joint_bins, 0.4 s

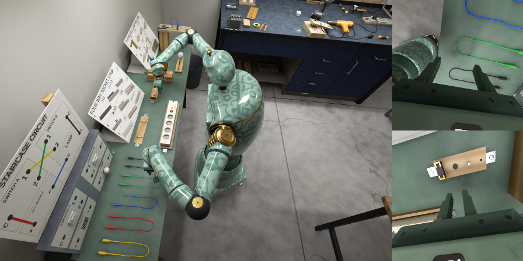R joints 123 50 -123 108 -106 84 28, 498 -267 70, 0 0 -100, 0 -100 0, 22. L joints 119 79 -110 129 122 -103 -8, 394 343 90, 0 0 -100, 100 1 0, 72. Torso joints 231. Base. Camera 219 722 1085, 0 -56 -83, -99 -8 6

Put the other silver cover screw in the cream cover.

115 120 128 80 139 124 88 51 128 128 128 128 128 128 128 166 128 128 128 128
